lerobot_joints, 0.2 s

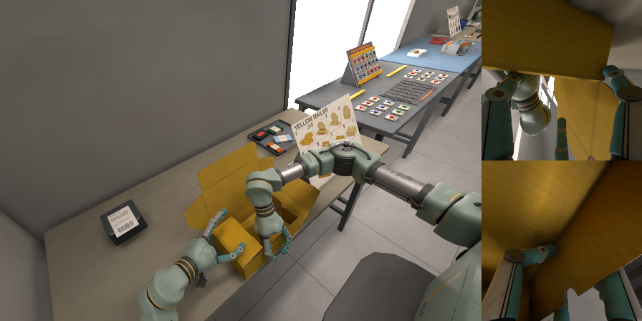R joints 87 15 -96 85 -99 104 36, 428 -4 23, -42 11 -90, -91 0 42, 27, tips 0 -19 144, 19 14 146, -19 10 146. L joints 46 44 -41 100 -88 60 66, 549 99 114, 26 -91 -31, 69 40 -60, 126, tips 0 78 147, 55 -37 149, -60 -35 149. Torso joints 267. Base. Camera 215 281 703, 60 -48 -64, -67 -74 -6
{"right_j1.pos": 87.1, "right_j2.pos": 14.8, "right_j3.pos": -95.7, "right_j4.pos": 84.5, "right_j5.pos": -99.2, "right_j6.pos": 103.8, "right_j7.pos": 36.4, "right_grip.pos": 19, "right_thumb_x.pos": 0.0, "right_thumb_y.pos": -19.5, "right_thumb_z.pos": 143.7, "right_index_x.pos": 19.3, "right_index_y.pos": 14.4, "right_index_z.pos": 146.1, "right_middle_x.pos": -18.9, "right_middle_y.pos": 10.3, "right_middle_z.pos": 146.0, "left_j1.pos": 46.0, "left_j2.pos": 44.0, "left_j3.pos": -40.6, "left_j4.pos": 99.7, "left_j5.pos": -87.8, "left_j6.pos": 59.6, "left_j7.pos": 66.4, "left_grip.pos": 89, "left_thumb_x.pos": 0.0, "left_thumb_y.pos": 78.5, "left_thumb_z.pos": 147.1, "left_index_x.pos": 54.8, "left_index_y.pos": -36.6, "left_index_z.pos": 149.3, "left_middle_x.pos": -59.7, "left_middle_y.pos": -34.5, "left_middle_z.pos": 149.5, "t1.pos": 266.9, "forward.pos": 0.0, "left.pos": 0.0, "turn_left.pos": 0.0}

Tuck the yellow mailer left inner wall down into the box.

{"right_j1.pos": 86.8, "right_j2.pos": 14.3, "right_j3.pos": -96.1, "right_j4.pos": 83.2, "right_j5.pos": -98.8, "right_j6.pos": 104.2, "right_j7.pos": 34.7, "right_grip.pos": 20, "right_thumb_x.pos": 0.0, "right_thumb_y.pos": -24.3, "right_thumb_z.pos": 146.0, "right_index_x.pos": 18.8, "right_index_y.pos": 11.8, "right_index_z.pos": 145.8, "right_middle_x.pos": -18.2, "right_middle_y.pos": 10.6, "right_middle_z.pos": 145.8, "left_j1.pos": 48.6, "left_j2.pos": 46.7, "left_j3.pos": -45.6, "left_j4.pos": 109.1, "left_j5.pos": -106.3, "left_j6.pos": 53.7, "left_j7.pos": 92.0, "left_grip.pos": 84, "left_thumb_x.pos": 0.0, "left_thumb_y.pos": 70.5, "left_thumb_z.pos": 149.1, "left_index_x.pos": 55.8, "left_index_y.pos": -32.6, "left_index_z.pos": 149.3, "left_middle_x.pos": -56.7, "left_middle_y.pos": -32.5, "left_middle_z.pos": 149.5, "t1.pos": 266.7, "forward.pos": 0.0, "left.pos": 0.1, "turn_left.pos": 0.0}
